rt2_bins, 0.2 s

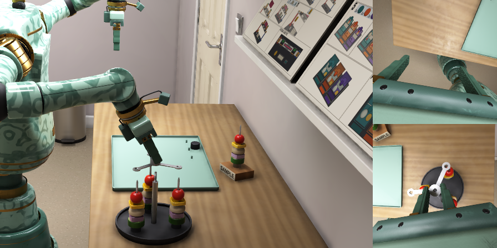R 433 -431 192, 44 10 -89, 22 -98 -1, 25. L 348 342 303, 0 0 -100, 0 -100 0, 110. Base. Camera 312 -1795 771, 13 93 -34, 99 -12 5

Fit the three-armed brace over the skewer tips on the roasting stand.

0 128 120 122 127 127 130 255 128 128 128 128 128 128 0 128 128 128
